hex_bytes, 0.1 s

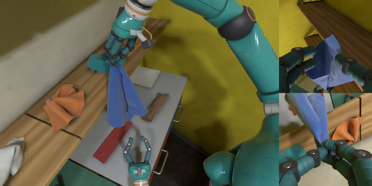R -90 272 411, -48 88 7, -64 -29 -71, 0, tips 0 -5 144, 12 5 146, -12 -1 144. L -58 637 347, -7 -42 90, -100 0 -8, 30, tips 0 24 145, 12 -23 147, -12 -23 147. Base. Camera 1659, -5 71 70, 100 7 0

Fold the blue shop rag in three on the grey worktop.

8008008007CE823790FFF8008008008008008008008008007FF81D81B8267FF7F0C43800800800800800800800800800800800800
